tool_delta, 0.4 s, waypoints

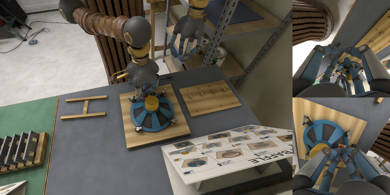R -33 514 381, 0 100 0, 27 0 96, 3, tips 0 -10 179, 11 0 179, 0 13 179, -12 0 179. L 157 473 566, -12 99 -11, 99 12 -2, 35, tips 0 28 179, 27 0 179, 0 -27 179, -27 0 179. Base. Camera 621, -3 83 56, 100 4 0

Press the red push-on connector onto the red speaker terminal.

R502501516500500500497t500505497i492499496m500492496r509499496 L500500500500500500501t500500500i501500500m500500500r500500500 B500500500
